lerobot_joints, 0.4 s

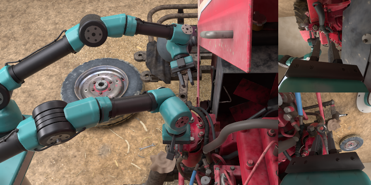R joints -27 70 51 -19 70 -60, 767 84 921, 1 0 -100, -99 -10 -1, 18. L joints 20 57 47 52 80 -125, 783 374 955, 30 -89 -34, 94 20 29, 25. Camera 836 -598 1972, -18 65 -74, 98 17 -9
{"right_j1.pos": -27.4, "right_j2.pos": 69.6, "right_j3.pos": 50.7, "right_j4.pos": -19.3, "right_j5.pos": 70.0, "right_j6.pos": -60.3, "right_grip.pos": 19, "left_j1.pos": 20.4, "left_j2.pos": 56.6, "left_j3.pos": 46.7, "left_j4.pos": 52.5, "left_j5.pos": 80.1, "left_j6.pos": -125.1, "left_grip.pos": 27}

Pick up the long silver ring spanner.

{"right_j1.pos": -27.2, "right_j2.pos": 69.4, "right_j3.pos": 52.9, "right_j4.pos": -19.5, "right_j5.pos": 68.1, "right_j6.pos": -59.7, "right_grip.pos": 19, "left_j1.pos": 20.4, "left_j2.pos": 56.7, "left_j3.pos": 46.6, "left_j4.pos": 52.5, "left_j5.pos": 80.1, "left_j6.pos": -125.1, "left_grip.pos": 27}
